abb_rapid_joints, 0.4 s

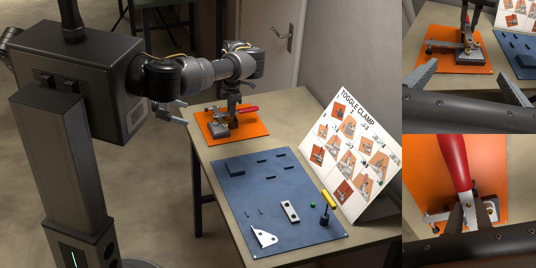R joints 75 26 -96 64 -73 -7 -1, 595 -268 946, 0 0 -100, -77 -64 0, 22. L joints 29 16 -66 93 -14 -22 -144, 489 -107 965, 42 -81 -41, -89 -46 0, 110. Torso joints 911. Camera -900 -823 2086, 71 33 -62, 41 -91 -2
T_ROB_R: MoveAbsJ [75.1,25.7,-96.0,64.4,-72.7,-6.7,-1.2], vmax, fine, tool0;
T_ROB_R: g_MoveTo 21.8;
T_ROB_L: MoveAbsJ [29.0,15.8,-66.0,93.3,-13.8,-21.8,-144.4], vmax, fine, tool0;
T_ROB_L: g_MoveTo 110.0;
Set_torso [911.5];

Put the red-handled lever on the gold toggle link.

T_ROB_R: MoveAbsJ [74.9,25.9,-96.0,64.7,-72.6,-6.9,-1.0], vmax, fine, tool0;
T_ROB_R: g_MoveTo 10.3;
